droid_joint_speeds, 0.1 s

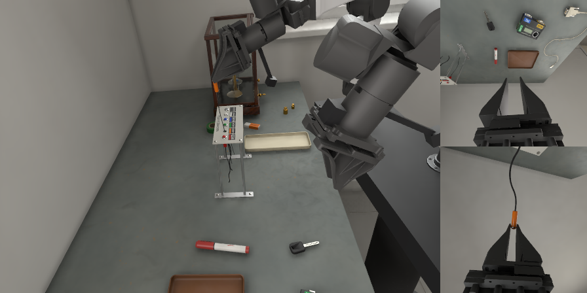R joints 23 3 93 12 102 7, 532 -131 1135, 93 17 -32, -16 99 5, 12. L joints 15 -4 84 71 97 13, 367 230 1090, 50 0 -87, 0 100 -1, 25. Camera 554 592 1445, -1 -81 -58, -99 9 -11

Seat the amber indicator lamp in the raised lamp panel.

[0.15, -0.07, 0.60, -0.54, 0.12, -0.04, 0.88, 0.00, 0.00, 0.00, 0.00, 0.00, 0.00, 0.67]
